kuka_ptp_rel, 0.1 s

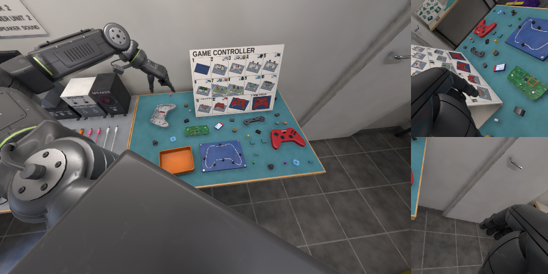R joints -61 68 89 125 88 -81 13, 350 -455 290, 0 0 -100, 100 0 0, 81, tips 13 -10 103, 18 89 104, 3 89 105, -11 90 102, -24 88 86. L joints 99 91 -99 101 120 -67 -57, 423 401 193, 0 0 -100, -48 88 0, 54, tips 13 6 105, 13 -84 105, 5 -36 63, -8 -34 55, -18 -33 50. Torso joints 764. Base. Head 29 59. Camera 111 33 569, 46 25 -85, 48 -88 0

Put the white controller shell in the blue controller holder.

L: PTP_REL {A1 -2.42, A2 -0.67, A3 -1.54, A4 -3.73, A5 2.22, A6 0.20, A7 -6.90}
